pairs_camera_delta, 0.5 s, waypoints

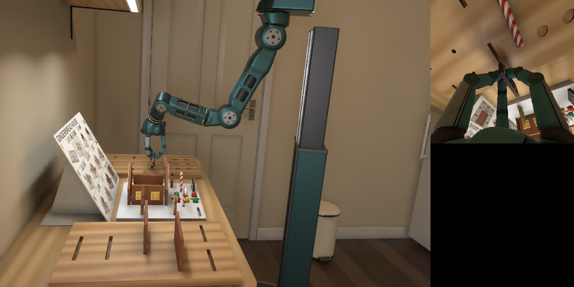R -261 51 1618, -5 97 22, 64 20 -74, 4, tips 0 -8 151, 14 8 152, -7 4 151. Base. Camera 513, 7 -97 -22

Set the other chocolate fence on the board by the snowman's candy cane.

position x=+76 y=-18 z=-178 rotation rx=-4.9 ry=-6.5 rz=+0.5 grip=-4 thumb thumb_x=+0 thumb_y=+8 thumb_z=-5 index index_x=-14 index_y=-9 index_z=-9 middle middle_x=+10 middle_y=-7 middle_z=-7 | base forward=+0 left=+0 turn_left=+0.0
